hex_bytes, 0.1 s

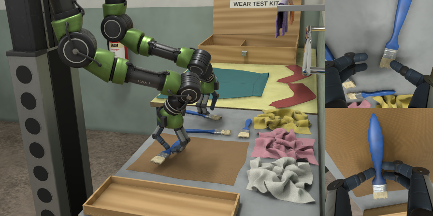R 1 575 1187, 0 100 0, 86 0 -51, 11, tips 0 -15 129, 12 13 131, -12 15 131. L 159 570 1514, -1 100 0, 55 0 83, 44, tips 0 31 130, 12 -30 131, -12 -30 131. Base. Camera 1405, -2 34 94, 100 5 0

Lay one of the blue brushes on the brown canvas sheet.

85E7FC8127F87E673FFFF80080080080080080080080080081A83B800801802828A71800800800800800800800800800800800800
